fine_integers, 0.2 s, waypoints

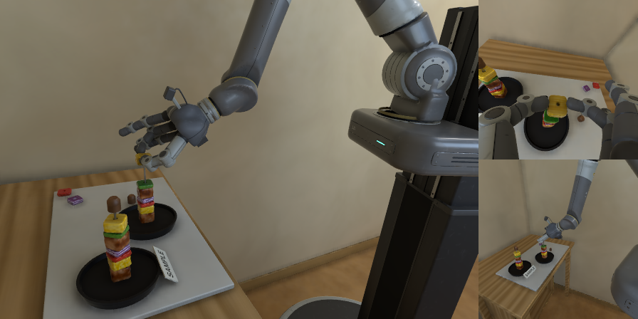R 687 3 192, 81 19 -56, 34 -93 16, 28, tips 0 -27 158, 30 94 176, 0 24 160, -30 97 176. Base. Camera 548 671 443, -13 -93 -35, -99 11 7
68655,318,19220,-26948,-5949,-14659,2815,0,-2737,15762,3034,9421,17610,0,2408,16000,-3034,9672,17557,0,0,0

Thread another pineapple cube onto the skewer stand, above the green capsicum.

68588,333,16058,-26883,-6087,-14650,1365,0,-2271,15552,3034,9530,17594,0,1674,15663,-3034,9479,17660,22,0,1
